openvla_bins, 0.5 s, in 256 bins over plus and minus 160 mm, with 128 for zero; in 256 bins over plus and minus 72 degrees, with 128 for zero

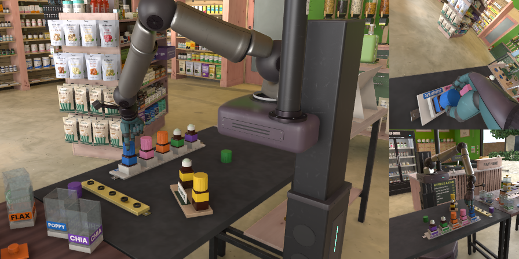R -240 54 1377, -1 95 30, -1 -30 95, 35, tips 15 21 125, 24 71 126, 6 71 125, -10 41 57, -22 41 51. Base. Camera 582, 0 -95 -30

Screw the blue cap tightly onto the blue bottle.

128 128 128 127 214 155 53 128 125 128 128 129 128 128 130 128 128 129 127 128 128 128 128 128 128
